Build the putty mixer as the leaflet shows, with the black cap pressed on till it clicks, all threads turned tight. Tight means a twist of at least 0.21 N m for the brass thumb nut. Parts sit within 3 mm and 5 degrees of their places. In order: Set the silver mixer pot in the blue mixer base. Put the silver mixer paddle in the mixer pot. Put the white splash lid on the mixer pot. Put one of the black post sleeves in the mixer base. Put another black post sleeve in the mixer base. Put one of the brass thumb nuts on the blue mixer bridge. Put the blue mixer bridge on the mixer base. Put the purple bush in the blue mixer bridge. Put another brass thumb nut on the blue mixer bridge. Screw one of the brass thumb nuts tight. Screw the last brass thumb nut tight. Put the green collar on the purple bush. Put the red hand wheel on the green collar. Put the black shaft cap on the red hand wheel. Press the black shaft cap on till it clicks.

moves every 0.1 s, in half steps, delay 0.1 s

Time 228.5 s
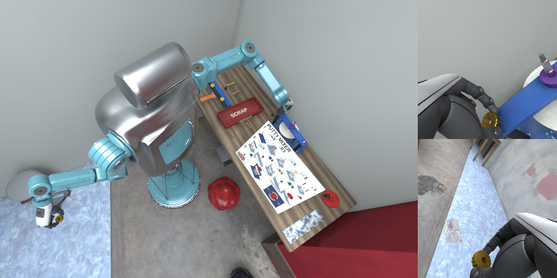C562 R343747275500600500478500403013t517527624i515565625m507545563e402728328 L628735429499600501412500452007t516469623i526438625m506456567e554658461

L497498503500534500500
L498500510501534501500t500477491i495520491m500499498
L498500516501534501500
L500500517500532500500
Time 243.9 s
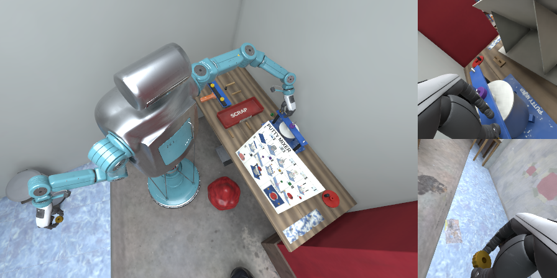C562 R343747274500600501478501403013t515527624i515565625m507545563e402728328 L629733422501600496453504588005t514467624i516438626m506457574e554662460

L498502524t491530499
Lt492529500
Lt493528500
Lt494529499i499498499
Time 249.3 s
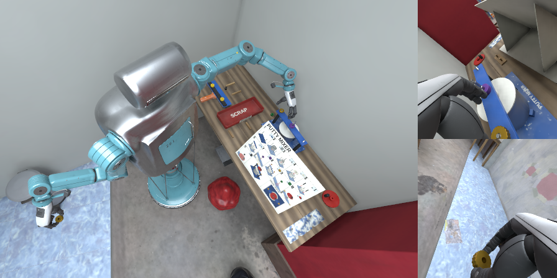C562 R342747274500600500478500403013t516527624i515565625m507545563e402728328 L628729427501600499451502587096t515512623i521395624m504394625e553660462

L501496510500472500500t500483502i500516502m500511500
L501496513501464501500t500484501i500515501m500512500
L501496510501464501500t500489500i500510500m500512500
L501496510501464499500t500490500i500509500m500512500
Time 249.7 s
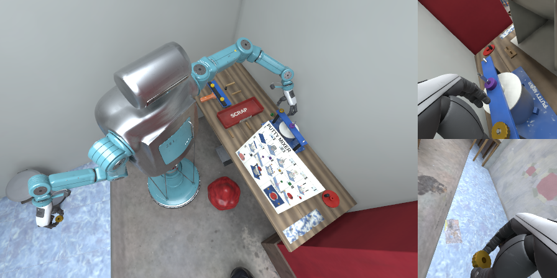C562 R342747275500600500478500403013t516527624i515565625m507545563e402728328 L629729429500600499435500576074t515496625i521410626m504405625e550659465

L501496510501462499500t500494500i500510500m500512500
L501498507501452501500t500494500i500504500m500511500
L500498503500440503500i500504500m500505500
L500500497500432500500t500497500i500503500m500504500
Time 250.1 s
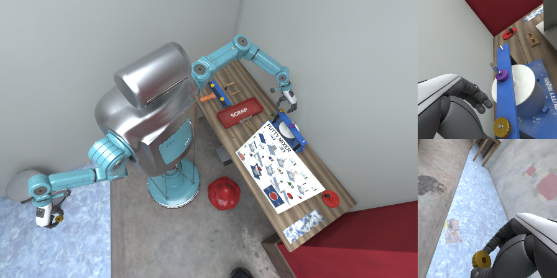C562 R342747275500600500478500403013t516527624i515565625m507545563e402728328 L629728431500600501415499553055t515488625i521419626m504419626e546658469

L500500500499430499500t500501500i500500499m500501500
L500500500499428499500t500491499i500506499m500505499
L501498501500424500500t500499500i500502500m500501500
L504498499501422499500t501488498i500509499m500504499
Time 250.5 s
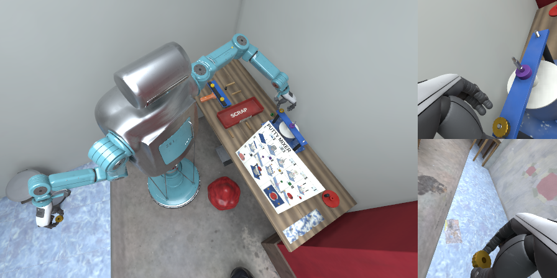C562 R342747275500600500478500403013t516527624i515565625m507545563e402728328 L628728431500600500400500506047t515484624i521423625m504422625e545658470

L503500500501422499500t500502500i500498500m500499500
L501500499499422499500
L500500500499424499500
L500500500500424500500e542504451
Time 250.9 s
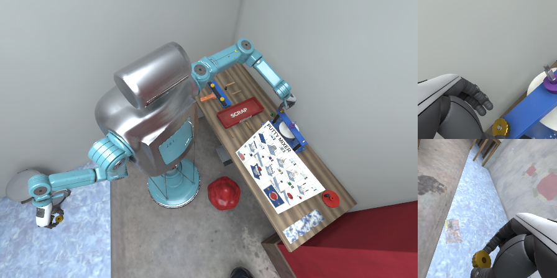C562 R342747274500600500478500403013t516527624i515565625m507545563e402728328 L629728431500600500412500452046t515483624i521423625m504422625e551659465

L500502500501422501500
L501498499500438500500
L500502500500468500500
hold
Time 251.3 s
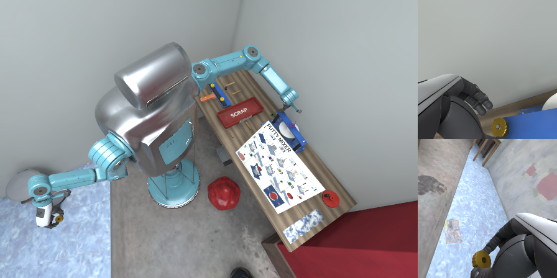C562 R343747274500600501478501403013t516527624i515565625m507545563e402728328 L629728430500600500443500418048t515485624i521422625m504422625e559661455

L499500501
hold
L500502500t500498500i500502500m500502500
L501514499500502500500t500493500i500504500
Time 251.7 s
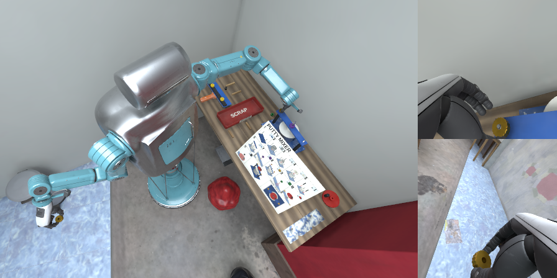C562 R342747274500600500478500403013t516527624i515565625m507545563e402728328 L629728431500600500445500417048t515485624i521422625m504422625e559661454

L501526499t500498500i500502500m500501500
L500530500t500492499i500505500m500502500
L500526500t500502500i500499500m500500501
L500516500
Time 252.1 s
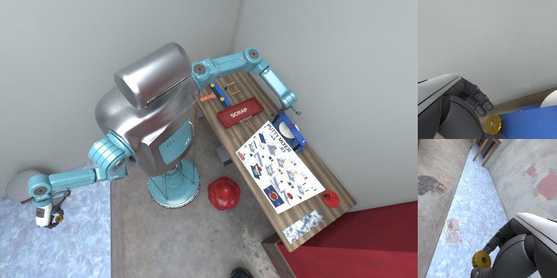C562 R343747274500600500478500403013t516527624i515565625m507545563e402728328 L629733431500600500444500417039t515479624i521426625m504424625e560662453

Lm500499500
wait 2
Lt500495500i500504500m500505500
hold
Lt500495500i500504500m500505500
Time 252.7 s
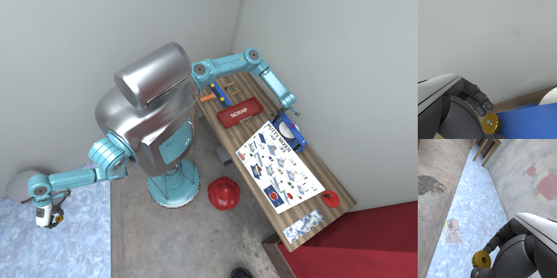C562 R342747274500600500478500403013t516527624i515565625m507545563e402728328 L629734431500600500444500417042t515482624i521424625m504424625e560663452

Lt500496500i500504500m500505500
Lt500496500i500504500m500505500
Li500504500m500505500
Lt500496500i500504500m500505500
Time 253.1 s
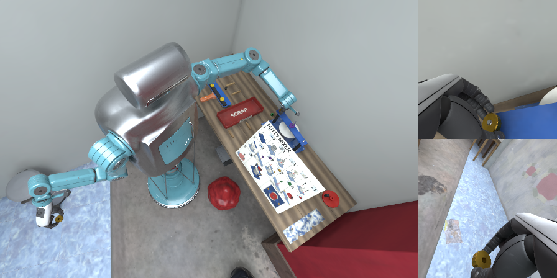C562 R342747274500600500478500403013t516527624i515565625m507545563e402728328 L629734431500600500444500417030t515476624i521430625m504431625e560663452

Lt500496500i500504500m500505500
Lt500501500i500504500m500500499
Li500504500m500499499
Lt500492498i500503499m500504499
Lt502478494i499512496m500509498
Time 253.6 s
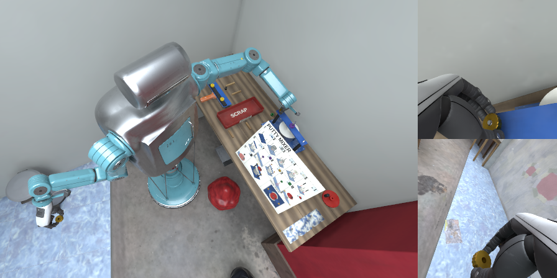C562 R342747275500600500478500403013t516527624i515565625m507545563e402728328 L629734431500600500444500417026t515475624i521435625m504434625e560663452

Lt502473491i499515494m500511497
hold
Li500515495m501510496
hold
Lt501474491i500516495m501511496
Lt501471489i499518493m501512495
Lt502468487i498521492m501513495
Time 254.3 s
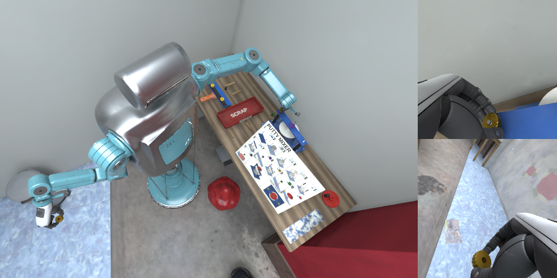C562 R342747274500600500478500403013t516527624i515565625m507545563e402728328 L629734431500600500444500417021t516471624i522436625m504436625e560663452

Lt502466485
hold
Lt501467486i500521492m501514494
hold
Lt499469487
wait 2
L497500500501508501500
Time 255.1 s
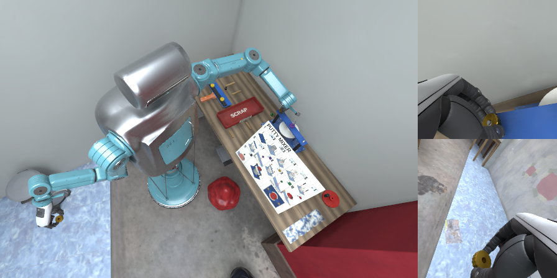C562 R343747274500600500478500403013t516527624i515565625m507545563e402728328 L629734430500600500444500417019t519470624i520436625m504436625e560663452

L497500500501516501500t497469487
L497500500500520500500
L497500500500522500500
L499500499500522500500
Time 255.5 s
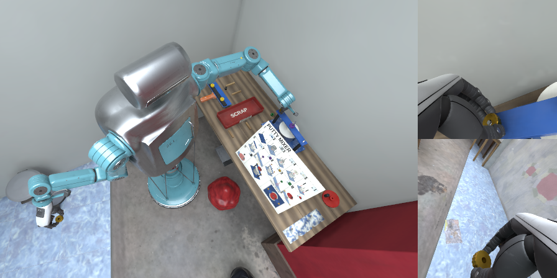C562 R343747274500600500478500403013t516527624i515565625m507545563e402728328 L629734431500600501436500423019t520469624i520436625m504436625e559662454

L499500499499520501500t494469486i500522491
L499500499499516501500
L499500499500512500500t492470487
L497500500500510500500i497518493m502515494
